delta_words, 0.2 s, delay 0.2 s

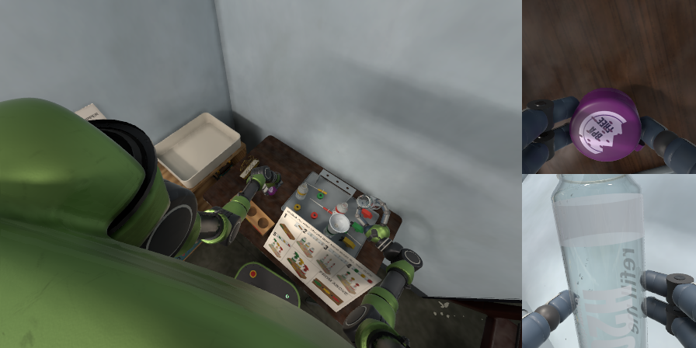R 451 752 310, -9 -27 96, 76 -64 -11, 48, tips 0 -33 145, 12 32 146, -12 32 146. L 61 988 492, -1 100 1, 90 1 43, 43, tips 0 29 144, 12 -31 146, -12 -31 146. Base. Camera 1043, 0 86 52, 100 0 0

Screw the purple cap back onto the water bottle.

R right 0 close 14t500529490i500478494m500477494 L right 16 up 71 near 24 tipaway 16 cw 28 tipleft 10 close 15t500474490i500523494m500523493
